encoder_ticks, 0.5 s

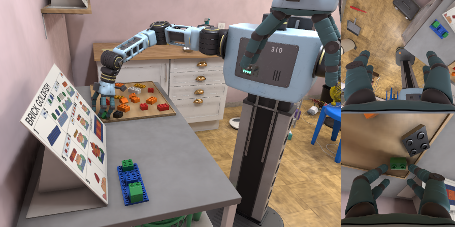R joints 85 99 -100 104 -99 60 112, 413 -534 37, 28 -8 -96, 26 96 0, 39, tips 19 -28 131, 19 28 131, -19 28 131, -19 -28 131. L joints 127 6 -112 27 -58 115 -69, 559 164 406, 0 0 -100, 0 -100 0, 112, tips 19 66 131, 19 -66 131, -19 -66 131, -19 66 131. Torso joints 680. Base. Camera 997 248 511, -72 -52 -45, -60 80 4
3020,3179,912,3228,918,2730,3325,39,19,-28,131,19,28,131,-19,28,131,-19,-28,131,3492,2116,772,2352,1393,3357,1260,112,19,66,131,19,-66,131,-19,-66,131,-19,66,131,680,0,0,2048

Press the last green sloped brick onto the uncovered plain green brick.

3017,3177,909,3226,917,2723,3327,25,19,-17,131,19,17,131,-19,16,131,-19,-16,131,3492,2116,772,2353,1393,3357,1261,112,19,66,131,19,-66,131,-19,-66,131,-19,66,131,680,0,0,2048
